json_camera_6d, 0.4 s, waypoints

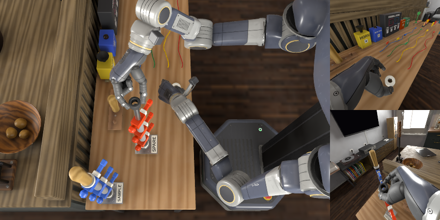R -83 -21 813, 23 86 46, -94 32 -13, 15, tips 15 25 124, 15 66 125, 7 45 64, -10 43 57, -22 41 51. L 39 -99 1275, 28 -18 94, 87 47 -17, 36, tips 15 -12 125, 15 -82 125, 6 -43 74, -10 -40 66, -21 -39 60. Base. Camera 1920, 1 -35 -94
{"right": {"position": [-0.083, -0.021, 0.813], "rotation": [0.257, 0.405, -0.877, -0.939, 0.321, -0.127], "gripper": 0.015, "thumb": [0.015, 0.025, 0.124], "index": [0.015, 0.066, 0.125], "middle": [0.007, 0.045, 0.064], "ring": [-0.010, 0.043, 0.057], "little": [-0.022, 0.041, 0.051]}, "left": {"position": [0.039, -0.099, 1.275], "rotation": [0.413, -0.865, -0.286, 0.866, 0.470, -0.172], "gripper": 0.036, "thumb": [0.015, -0.012, 0.125], "index": [0.015, -0.082, 0.125], "middle": [0.006, -0.043, 0.074], "ring": [-0.010, -0.040, 0.066], "little": [-0.021, -0.039, 0.060]}, "base": [0.000, 0.000, 0.000]}

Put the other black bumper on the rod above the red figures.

{"right": {"position": [-0.082, -0.015, 0.829], "rotation": [0.257, 0.405, -0.877, -0.939, 0.321, -0.127], "gripper": 0.000, "thumb": [0.016, 0.045, 0.119], "index": [0.018, 0.047, 0.120], "middle": [0.007, 0.045, 0.063], "ring": [-0.010, 0.043, 0.056], "little": [-0.021, 0.041, 0.051]}, "left": {"position": [0.040, -0.099, 1.275], "rotation": [0.413, -0.865, -0.286, 0.866, 0.470, -0.172], "gripper": 0.036, "thumb": [0.015, -0.011, 0.125], "index": [0.015, -0.082, 0.125], "middle": [0.006, -0.043, 0.074], "ring": [-0.010, -0.040, 0.066], "little": [-0.021, -0.039, 0.060]}, "base": [0.000, 0.000, 0.000]}
